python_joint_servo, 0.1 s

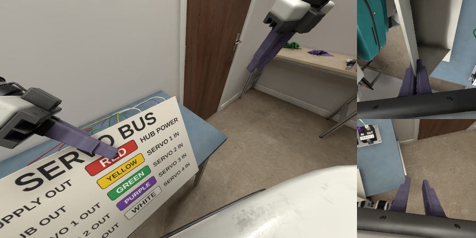R joints 112 72 -72 101 96 -112 30, 435 -410 1170, 30 0 -96, 0 -100 0, 28. L joints 99 54 -80 118 130 -75 2, 325 71 1090, -22 -58 -78, 84 30 -46, 3. Torso joints 363. Base. Head -20 46. Camera 146 -28 1333, 65 -24 -72, -34 -94 0
right.servo_j([1.948, 1.259, -1.250, 1.755, 1.672, -1.953, 0.516])
right.gripper.move(0.028)
left.servo_j([1.730, 0.940, -1.394, 2.059, 2.271, -1.306, 0.034])
left.gripper.move(0.003)
torso.move(0.363)
base.move(0.000, 0.000, 0.000)
head.move(-0.351, 0.800)

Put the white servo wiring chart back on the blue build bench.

left.servo_j([1.689, 0.944, -1.404, 2.008, 2.280, -1.323, -0.012])
left.gripper.move(0.000)
head.move(-0.349, 0.799)
